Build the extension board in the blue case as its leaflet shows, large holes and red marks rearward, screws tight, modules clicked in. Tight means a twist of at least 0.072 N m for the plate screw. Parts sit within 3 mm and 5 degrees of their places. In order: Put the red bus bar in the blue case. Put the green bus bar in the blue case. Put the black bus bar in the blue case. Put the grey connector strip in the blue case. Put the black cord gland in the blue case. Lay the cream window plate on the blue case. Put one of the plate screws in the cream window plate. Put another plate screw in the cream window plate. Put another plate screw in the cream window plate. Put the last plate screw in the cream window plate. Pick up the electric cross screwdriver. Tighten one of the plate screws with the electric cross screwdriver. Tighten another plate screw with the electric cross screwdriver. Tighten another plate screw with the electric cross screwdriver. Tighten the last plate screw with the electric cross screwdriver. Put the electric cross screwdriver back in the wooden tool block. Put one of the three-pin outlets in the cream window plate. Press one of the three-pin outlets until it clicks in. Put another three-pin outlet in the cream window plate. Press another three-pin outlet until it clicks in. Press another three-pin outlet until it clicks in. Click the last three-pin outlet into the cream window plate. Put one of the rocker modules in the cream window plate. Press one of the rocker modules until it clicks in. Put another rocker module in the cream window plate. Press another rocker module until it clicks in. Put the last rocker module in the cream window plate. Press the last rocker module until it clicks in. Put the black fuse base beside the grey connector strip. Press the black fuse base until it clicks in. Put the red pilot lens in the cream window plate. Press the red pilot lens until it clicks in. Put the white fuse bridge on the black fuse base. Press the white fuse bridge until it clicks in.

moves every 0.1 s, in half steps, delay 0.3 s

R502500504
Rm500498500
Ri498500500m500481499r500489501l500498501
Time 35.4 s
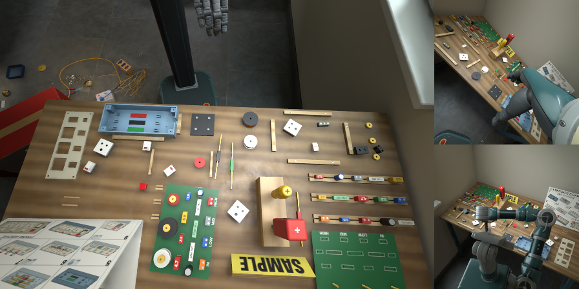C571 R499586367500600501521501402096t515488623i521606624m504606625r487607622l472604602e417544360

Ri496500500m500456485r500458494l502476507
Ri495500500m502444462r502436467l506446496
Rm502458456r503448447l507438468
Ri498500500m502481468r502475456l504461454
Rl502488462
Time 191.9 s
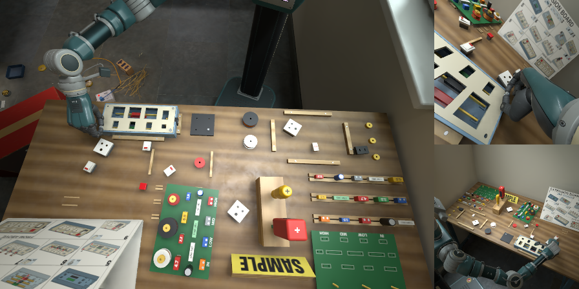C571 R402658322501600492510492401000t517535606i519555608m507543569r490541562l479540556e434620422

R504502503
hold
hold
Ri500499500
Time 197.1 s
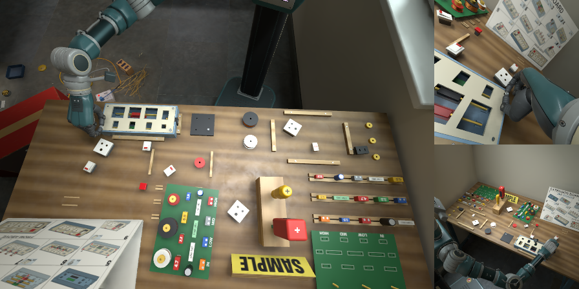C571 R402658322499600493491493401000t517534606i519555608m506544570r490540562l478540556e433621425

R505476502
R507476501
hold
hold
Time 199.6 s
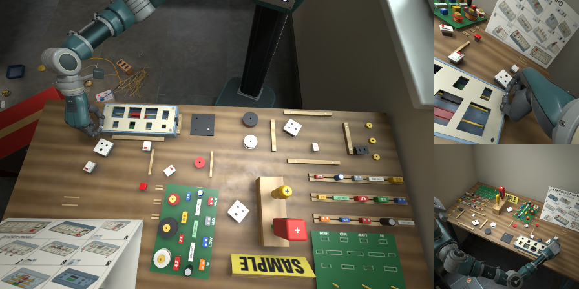C571 R402657322513599494490495401000t518534606i519555608m506544571r490541564l479540558e434620421

hold
R503504501
R503508501
hold
R504502503
hold
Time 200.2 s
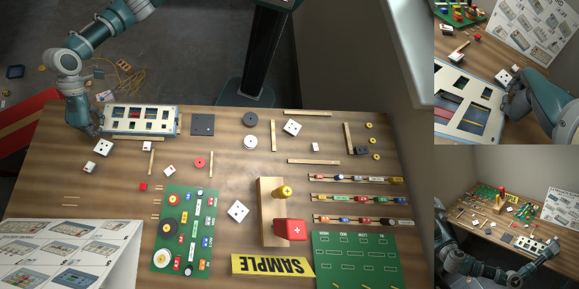C571 R402658322513599494490495401000t518534606i519555608m506544571r490541564l479540558e434620421

R503502501
hold
hold
Rt500501500i500499500
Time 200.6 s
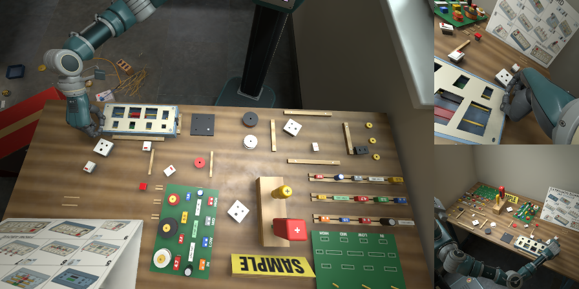C571 R402658322513599493490495401000t518535606i519555608m506544571r490541564l479540558e434620421

Rt500499500i500501500
Rt500498500i500502500
Rt500497500i500503500
Rt500497501i499503500
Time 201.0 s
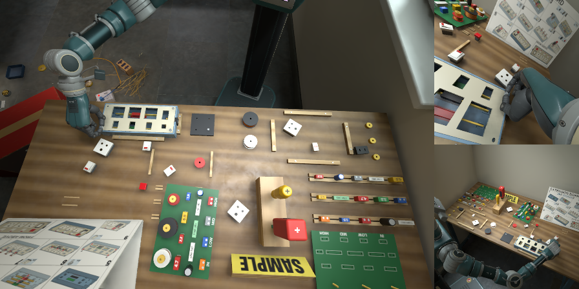C571 R402658322513599493490495401000t518535606i519555608m506544571r490541564l479540558e434620421

Rt500494502i499507500
Rt500493502i499508500m500500502r500500501l500500501
R504502503i499505500r500500502
Rt500495502i500501500l500500501
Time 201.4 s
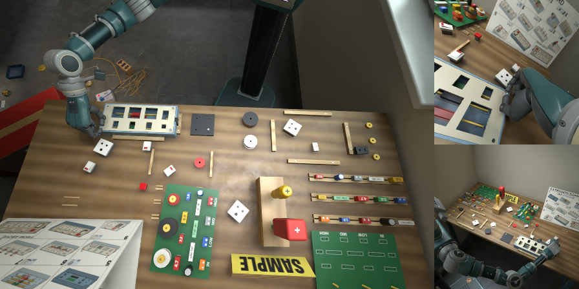C571 R402659322513599493490495401003t518533605i518558608m506544571r490541564l479540558e434620421

Rt499496502m500500501r500499501l500500501
Rm500500501
hold
hold
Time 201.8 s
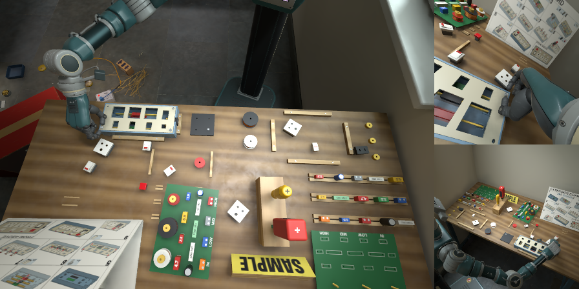C571 R403658322513599493490495401011t517528606i518564608m506544574r490540566l478539559e434620421

R502486504
R506472504
R523466502499496503500t500500501
R547474503499490503500t501503500e494496514
R575486502497484504500t500502498i500499499e496504522
R596494503497480504500m500500499r500500499l501500499
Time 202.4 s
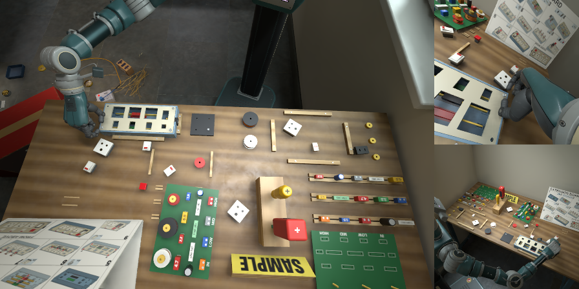C571 R404654322513599494491495401013t517526607i518564608m506544574r490540566l478539559e434619422

R615498501497474504500t500501499m500500501r500500501l501500500
R624500501497472504500m500500499r500500499
R629502501497472504500l500500499
R629502501496472506500m500500498
